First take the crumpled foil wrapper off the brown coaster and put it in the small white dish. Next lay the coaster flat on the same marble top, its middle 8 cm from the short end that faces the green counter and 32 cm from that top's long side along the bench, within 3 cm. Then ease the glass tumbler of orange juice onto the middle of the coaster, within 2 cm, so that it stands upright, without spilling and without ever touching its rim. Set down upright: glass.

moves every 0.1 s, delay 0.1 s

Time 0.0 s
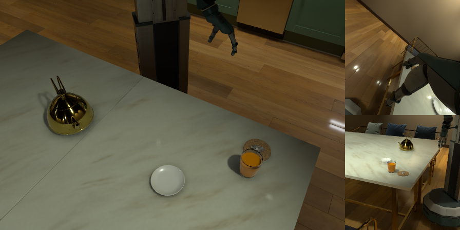C548 R549678504500600500576500435096t515488623i521606624m504606625e557548493

hold
Rm500498500
Ri498500500m500481499
Ri496500500m500456485
Ri495500500m501446462
Rm502461457
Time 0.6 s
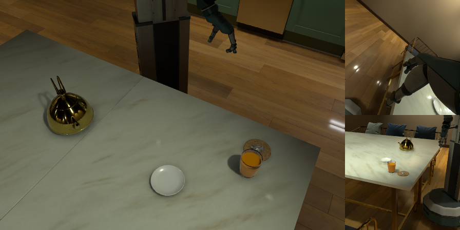C548 R549678504500600500576500435085t515488623i518605624m504571616e557548493

Ri498500500m502484470
Rm501496488
Rm500499493
Rt500501500i500499500
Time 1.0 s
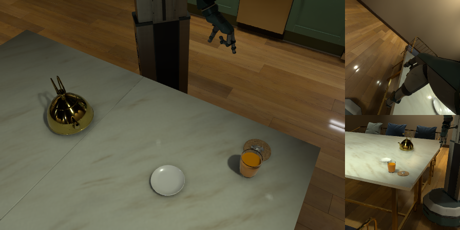C548 R549678504500600500576500435072t515488623i516605624m506544578e557548493

R501501497500501500500t500512501i500489501
R502501491500502500500t500513501i500487501
R506503481500504500500t500513499i500486495
R509506470500506500500t500511493i500486487
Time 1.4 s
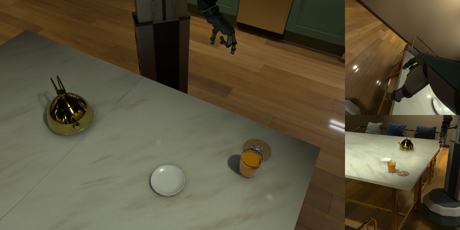C548 R550678502500600500575500433054t515500624i516593625m506544575e556547492

R511508460499507500500t500513485i500488484
R513508454499508499500t500510485i499497493
R514509451499507499500t500504492i500498495
R514511450499507499500t499502498i500498499
